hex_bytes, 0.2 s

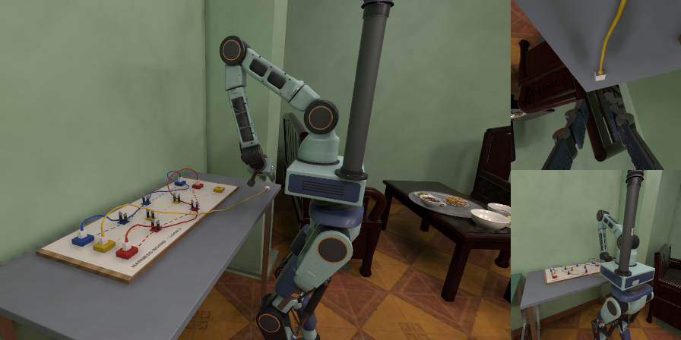R 75 378 1133, 27 57 78, -95 1 31, 28. Base. Camera 456, 1 29 96, 100 -4 0

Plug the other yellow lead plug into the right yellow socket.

8278608B08A3822891CC1800800800
